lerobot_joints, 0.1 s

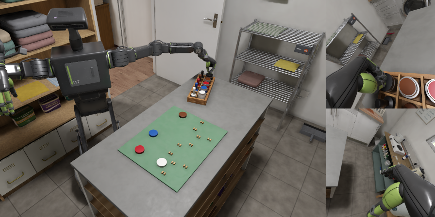R joints 125 64 -81 114 -88 97 -130, 410 -270 381, 0 0 -100, 100 0 0, 96, tips 15 -12 123, 21 106 124, 4 106 125, -13 107 122, -28 104 102. L joints 106 125 -95 59 64 -57 24, 6 872 96, 0 1 -100, -7 -100 -1, 0, tips 15 -42 124, 24 -50 125, 6 -50 125, -10 -40 65, -21 -39 59. Torso joints 423. Base. Camera 1272 53 908, -74 26 -62, 34 94 0
{"right_j1.pos": 124.9, "right_j2.pos": 64.0, "right_j3.pos": -80.5, "right_j4.pos": 113.6, "right_j5.pos": -87.7, "right_j6.pos": 97.3, "right_j7.pos": -130.3, "right_grip.pos": 100, "right_thumb_x.pos": 14.9, "right_thumb_y.pos": -12.0, "right_thumb_z.pos": 123.1, "right_index_x.pos": 21.1, "right_index_y.pos": 105.6, "right_index_z.pos": 124.2, "right_middle_x.pos": 3.9, "right_middle_y.pos": 106.3, "right_middle_z.pos": 125.3, "right_ring_x.pos": -12.5, "right_ring_y.pos": 106.7, "right_ring_z.pos": 121.6, "right_little_x.pos": -28.1, "right_little_y.pos": 104.4, "right_little_z.pos": 102.2, "left_j1.pos": 105.8, "left_j2.pos": 124.8, "left_j3.pos": -95.0, "left_j4.pos": 58.6, "left_j5.pos": 64.1, "left_j6.pos": -57.1, "left_j7.pos": 23.8, "left_grip.pos": 0, "left_thumb_x.pos": 15.1, "left_thumb_y.pos": -41.5, "left_thumb_z.pos": 124.2, "left_index_x.pos": 23.8, "left_index_y.pos": -50.2, "left_index_z.pos": 125.2, "left_middle_x.pos": 6.2, "left_middle_y.pos": -50.0, "left_middle_z.pos": 125.4, "left_ring_x.pos": -10.0, "left_ring_y.pos": -40.1, "left_ring_z.pos": 65.3, "left_little_x.pos": -21.4, "left_little_y.pos": -39.4, "left_little_z.pos": 58.7, "t1.pos": 422.8, "forward.pos": 0.0, "left.pos": 0.0, "turn_left.pos": 0.0}

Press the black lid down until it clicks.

{"right_j1.pos": 124.9, "right_j2.pos": 63.9, "right_j3.pos": -80.6, "right_j4.pos": 113.6, "right_j5.pos": -87.7, "right_j6.pos": 97.4, "right_j7.pos": -130.3, "right_grip.pos": 100, "right_thumb_x.pos": 14.9, "right_thumb_y.pos": -12.0, "right_thumb_z.pos": 123.1, "right_index_x.pos": 21.1, "right_index_y.pos": 105.6, "right_index_z.pos": 124.2, "right_middle_x.pos": 3.9, "right_middle_y.pos": 106.3, "right_middle_z.pos": 125.3, "right_ring_x.pos": -12.6, "right_ring_y.pos": 106.7, "right_ring_z.pos": 121.6, "right_little_x.pos": -28.2, "right_little_y.pos": 104.3, "right_little_z.pos": 102.2, "left_j1.pos": 106.5, "left_j2.pos": 124.9, "left_j3.pos": -96.2, "left_j4.pos": 58.5, "left_j5.pos": 64.0, "left_j6.pos": -56.4, "left_j7.pos": 23.9, "left_grip.pos": 0, "left_thumb_x.pos": 15.1, "left_thumb_y.pos": -44.9, "left_thumb_z.pos": 122.6, "left_index_x.pos": 22.9, "left_index_y.pos": -48.9, "left_index_z.pos": 124.9, "left_middle_x.pos": 6.0, "left_middle_y.pos": -48.9, "left_middle_z.pos": 124.9, "left_ring_x.pos": -10.0, "left_ring_y.pos": -40.1, "left_ring_z.pos": 62.3, "left_little_x.pos": -21.4, "left_little_y.pos": -39.4, "left_little_z.pos": 55.7, "t1.pos": 422.8, "forward.pos": 0.0, "left.pos": -0.1, "turn_left.pos": 0.0}
